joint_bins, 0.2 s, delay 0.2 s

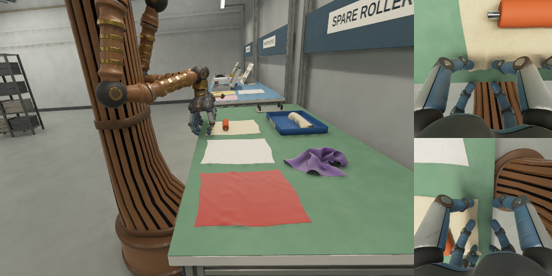R joints -54 -21 12 121 4 -100 -91, 319 -65 839, 1 0 -100, -70 72 -1, 62, tips 0 -41 180, 41 0 179, 0 41 179, -41 0 179. L joints 2 -26 -20 123 -9 -98 149, 320 107 839, 1 0 -100, 70 -72 0, 63, tips 0 41 179, 41 0 179, 0 -42 179, -40 0 179. Torso joints 545. Base. Camera 434 -1132 1186, -9 93 -34, 100 7 -7

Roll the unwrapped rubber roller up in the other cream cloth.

128 129 129 127 128 128 127 73 128 128 128 126 128 128 128 126 128 130 128 128 128 129 128 127 128 128 128 62 128 126 127 125 128 128 128 130 127 130 128 128 128 128 128 128
